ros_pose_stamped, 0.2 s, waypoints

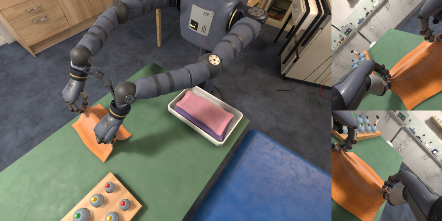R 786 -116 86, 2 1 -100, 99 14 2, 2, tips 16 41 123, 23 59 125, 6 57 125, -10 43 56, -22 42 51. L 792 81 87, 2 0 -100, -99 16 -2, 5, tips 16 -40 122, 24 -61 124, 6 -59 124, -10 -43 56, -22 -42 51. Base. Camera 855 425 679, -41 -37 -83, -66 75 0
right_pose: {position: {x: 0.7860, y: -0.1158, z: 0.0862}, orientation: {x: 0.654, y: 0.756, z: 0.007, w: 0.004}}
right_gripper: {position: 0.0019}
right_thumb: {thumb_x: 0.0163, thumb_y: 0.0413, thumb_z: 0.1227}
right_index: {index_x: 0.0233, index_y: 0.0591, index_z: 0.1251}
right_middle: {middle_x: 0.0062, middle_y: 0.0574, middle_z: 0.1246}
right_ring: {ring_x: -0.0102, ring_y: 0.0433, ring_z: 0.0558}
right_little: {little_x: -0.0221, little_y: 0.0419, little_z: 0.0509}
left_pose: {position: {x: 0.7915, y: 0.0810, z: 0.0874}, orientation: {x: -0.647, y: 0.762, z: -0.007, w: 0.006}}
left_gripper: {position: 0.0050}
left_thumb: {thumb_x: 0.0162, thumb_y: -0.0400, thumb_z: 0.1224}
left_index: {index_x: 0.0238, index_y: -0.0607, index_z: 0.1243}
left_middle: {middle_x: 0.0064, middle_y: -0.0592, middle_z: 0.1241}
left_ring: {ring_x: -0.0100, ring_y: -0.0431, ring_z: 0.0559}
left_little: {little_x: -0.0218, little_y: -0.0418, little_z: 0.0509}
base: {forward: 0.0000, left: 0.0000, turn_left: 0.000}

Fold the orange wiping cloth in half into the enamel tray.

right_pose: {position: {x: 0.7841, y: -0.1160, z: 0.1045}, orientation: {x: 0.652, y: 0.758, z: 0.007, w: 0.004}}
right_gripper: {position: 0.0005}
right_thumb: {thumb_x: 0.0162, thumb_y: 0.0502, thumb_z: 0.1195}
right_index: {index_x: 0.0222, index_y: 0.0541, index_z: 0.1236}
right_middle: {middle_x: 0.0062, middle_y: 0.0514, middle_z: 0.1226}
right_ring: {ring_x: -0.0104, ring_y: 0.0427, ring_z: 0.0561}
right_little: {little_x: -0.0217, little_y: 0.0419, little_z: 0.0510}
left_pose: {position: {x: 0.7898, y: 0.0819, z: 0.1058}, orientation: {x: -0.650, y: 0.760, z: -0.006, w: 0.006}}
left_gripper: {position: 0.0000}
left_thumb: {thumb_x: 0.0159, thumb_y: -0.0480, thumb_z: 0.1194}
left_index: {index_x: 0.0227, index_y: -0.0566, index_z: 0.1232}
left_middle: {middle_x: 0.0061, middle_y: -0.0550, middle_z: 0.1224}
left_ring: {ring_x: -0.0101, ring_y: -0.0434, ring_z: 0.0557}
left_little: {little_x: -0.0212, little_y: -0.0410, little_z: 0.0515}
